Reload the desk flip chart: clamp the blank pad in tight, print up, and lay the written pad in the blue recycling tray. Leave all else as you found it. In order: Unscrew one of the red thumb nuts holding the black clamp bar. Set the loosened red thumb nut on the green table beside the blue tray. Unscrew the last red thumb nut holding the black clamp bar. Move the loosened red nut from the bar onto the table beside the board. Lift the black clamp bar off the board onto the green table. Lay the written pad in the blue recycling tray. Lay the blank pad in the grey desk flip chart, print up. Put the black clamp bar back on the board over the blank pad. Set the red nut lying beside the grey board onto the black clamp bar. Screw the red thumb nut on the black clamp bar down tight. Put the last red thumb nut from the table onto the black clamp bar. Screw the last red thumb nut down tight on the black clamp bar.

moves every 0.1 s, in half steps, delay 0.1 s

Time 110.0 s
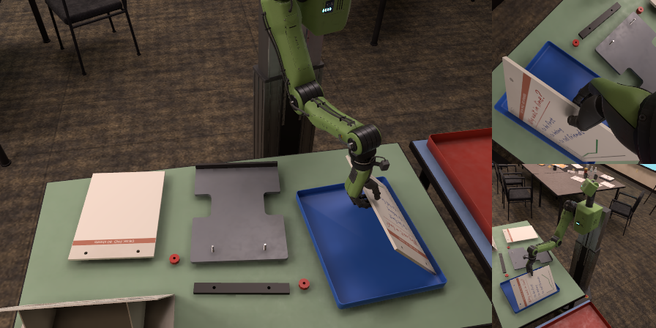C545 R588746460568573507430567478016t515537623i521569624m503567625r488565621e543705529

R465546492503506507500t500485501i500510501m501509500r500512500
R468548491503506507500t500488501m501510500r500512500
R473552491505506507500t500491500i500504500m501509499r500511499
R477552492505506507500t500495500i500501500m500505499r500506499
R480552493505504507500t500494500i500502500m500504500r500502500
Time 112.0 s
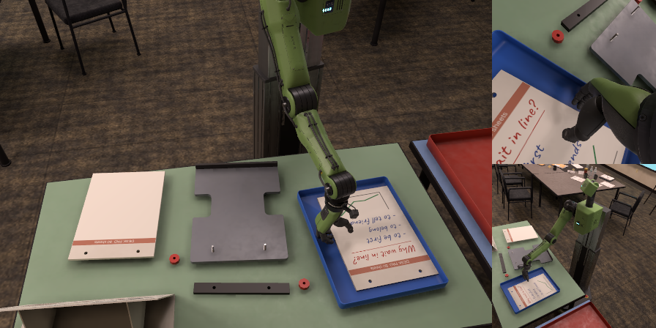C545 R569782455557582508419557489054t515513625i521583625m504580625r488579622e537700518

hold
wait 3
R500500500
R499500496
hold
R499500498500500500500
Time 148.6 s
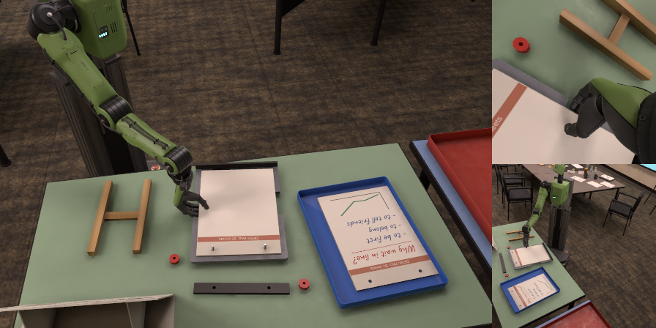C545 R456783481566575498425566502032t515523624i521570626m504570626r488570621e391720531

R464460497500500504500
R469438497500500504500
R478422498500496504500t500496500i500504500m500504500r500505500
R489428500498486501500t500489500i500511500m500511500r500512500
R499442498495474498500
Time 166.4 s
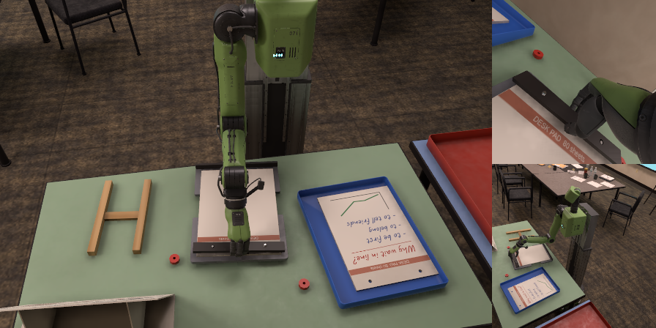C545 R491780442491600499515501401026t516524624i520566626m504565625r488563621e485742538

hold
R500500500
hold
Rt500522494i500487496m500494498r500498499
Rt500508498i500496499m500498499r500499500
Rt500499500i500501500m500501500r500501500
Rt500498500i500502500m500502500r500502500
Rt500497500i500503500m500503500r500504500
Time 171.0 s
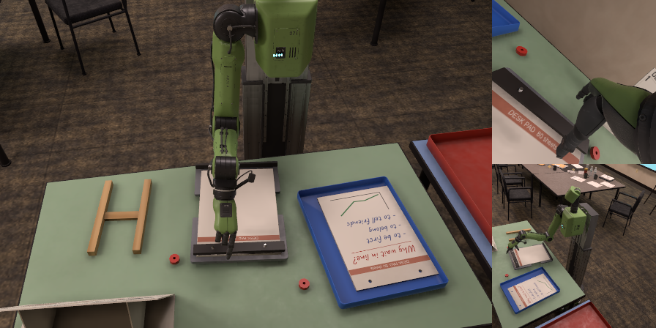C545 R481769442485599499511501401068t515490624i515602624m506544574r490540566e479741536

R443508492501526497500t500511500i500488500
R421506490500534496500t500509500i500489500
R410504490499538496500t500510500i500495500
R408504489499540496500t500510500i500495500
R410506490497538497500t500502500i500495500
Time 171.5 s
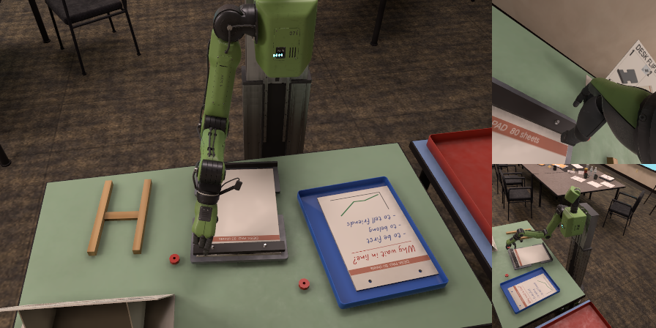C545 R465770440489599503486502401038t515509625i515580626m506544574r490540566e468739534

R415514493497532497500t500498500i500499500
R427532494497524499500t500502500i499500500
R440542496498516501500
R459538499498508501500
R477524501500504500500t500508499i501491499m500500499r500500499
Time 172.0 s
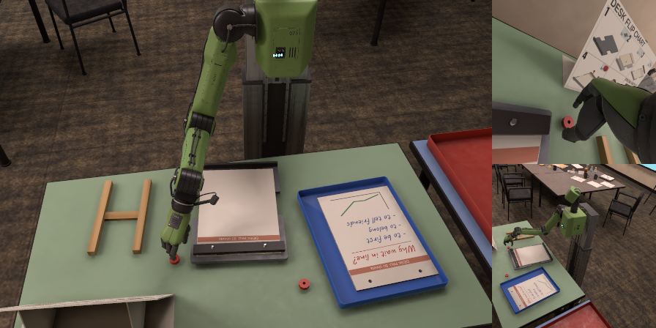C545 R444777438492600504460500408032t515514625i515578626m506544574r490540566e457735532

R490512502500502500500t500501500i501499500m500500501r500500499
Ri500502500m500500501r500500501
Rr500500501
Rt500499500
R500502500
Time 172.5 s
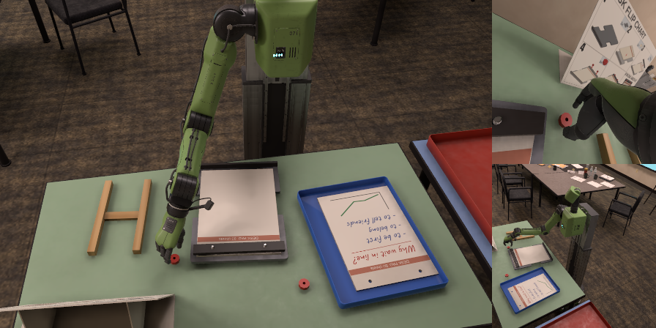C545 R441781438492600504458500409029t515516625i515577625m506543575r490540566e456735532

R498512501
R498520501500498500500
R498524501
R498526501500498500500
R500522500500498500500
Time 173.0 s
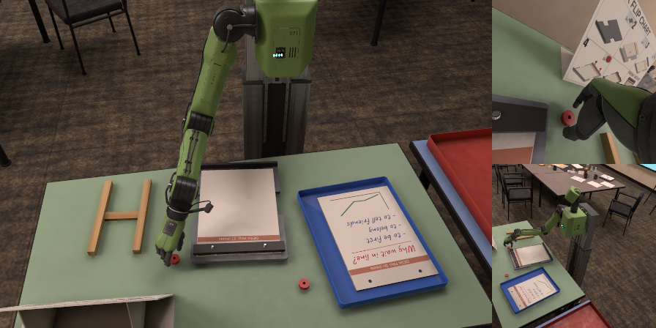C545 R440785438492600504459500409029t515516625i515577625m506543575r490540566e456735533

R500514500500498500500
R500506500
hold
hold
Rt500506500i500495500
hold
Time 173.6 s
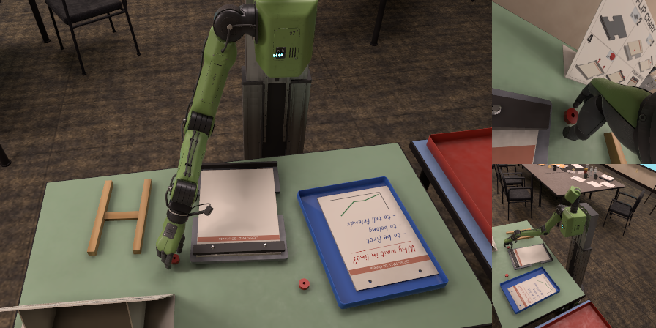C545 R440788438492600504460500408029t515516625i515577625m506543575r490540566e457735532

Rt500506500i500495500
Rt500505500i500495500
Rt500505500i500495500
Rt500505500i500495500
Rt500506500i500495500
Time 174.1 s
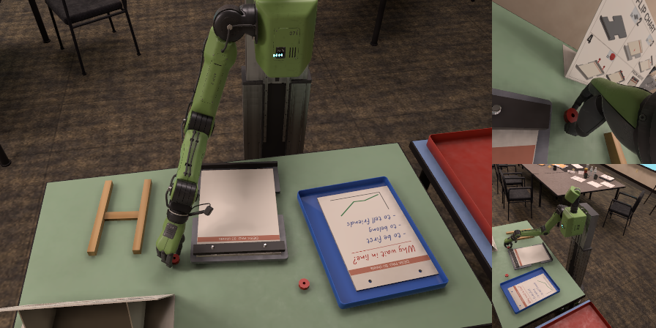C545 R440788438492600504460500408016t515525625i515569626m506543575r490540566e457735532

Rt500503499i500497499
Rt500509498i501491498m500500498r500500498
Rt501515496i502485496m500500497r500500497
Rt501518495i502483495m500500497r500500497
Rt501519495i502482495m500500497r500500497
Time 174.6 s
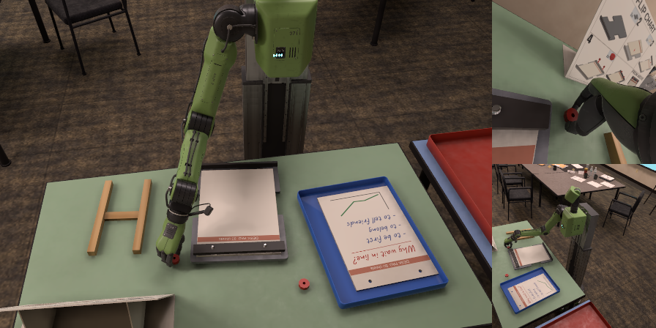C545 R440788438492600504460500408013t515527625i515567625m506544572r490540564e457735532

Rm500500497r500500497
Rm500500497r500500497
Rm500500497r500500497
R500498500
R500490500m500500497r500501497
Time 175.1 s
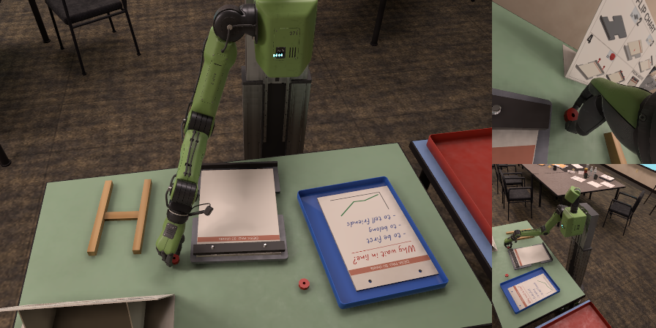C545 R440788438492600504460500408012t515528625i515567625m506544568r490540559e457735532

R502478499500502500500
R508462499m500500497r500501498
R514444499
R525432503m500501498r500501499
R537432507500496500500
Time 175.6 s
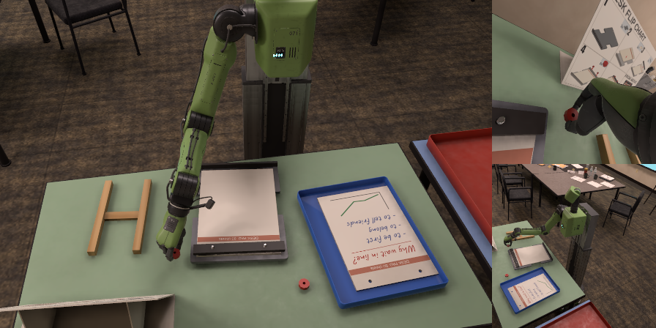C545 R442778438492600503459500409012t515528625i515567625m506544564r490542556e456735532

R553450509502488499500
R568470510502480499500
R580490512502474499500
R583506514500470500500
R572516514500472500500
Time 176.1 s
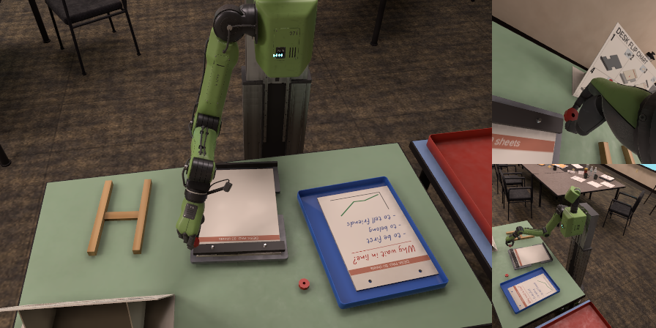C545 R459768440492600503475500403013t515528625i515567625m506545563r490542556e463737534

R558520510500478500500
R538520504499486498500
R520514503
R509508501
R503502501500498500500
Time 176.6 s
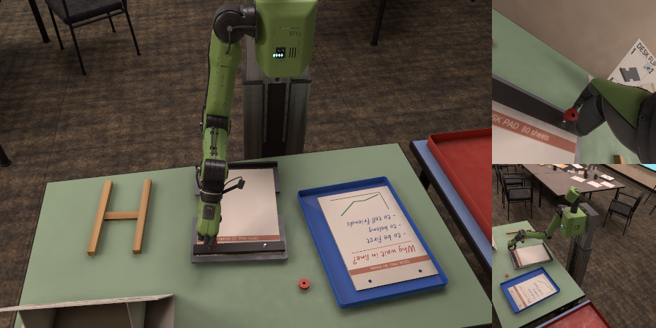C545 R470773442492600501489500401013t515528625i515567625m506545563r490542556e470741538

hold
R500500500
R500502500499502498500
R500502500500510494500
R498504501498516490500t500517494r500501500
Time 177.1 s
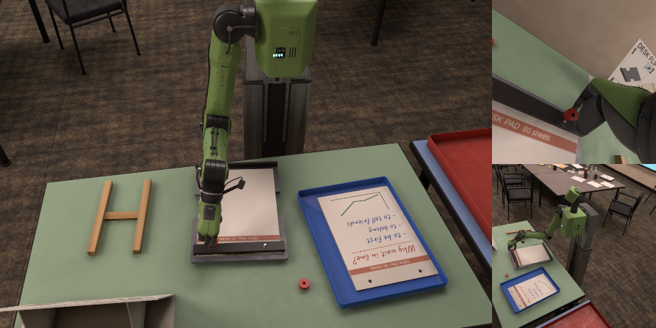C545 R470773442492600501488500401013t515528625i515567625m506545563r490542556e471741538

R496506500496522484500
R496508501495528483500
R496506501497528482500
R496506500496526484500
R496508500496518489500
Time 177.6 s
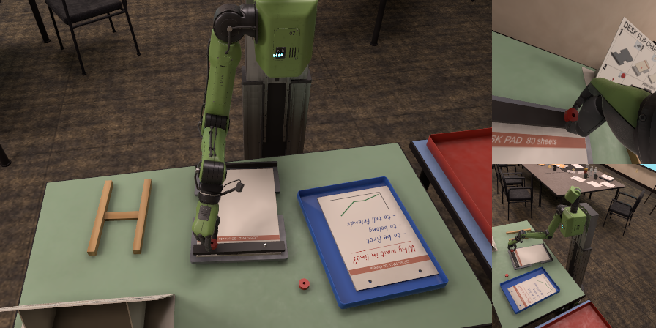C545 R470775442507600498466500406013t515528624i515567625m506545563r490543556e469741539

R498510501497510493500
R498512501
R498514501
hold
hold
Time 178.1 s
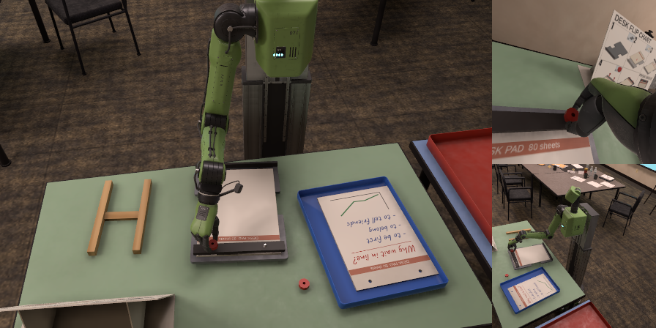C545 R470775442512599494459500409013t515528624i515567625m506545563r490543556e469741540

R499508503
R498502505
R497500503502502499500
R499498503
hold
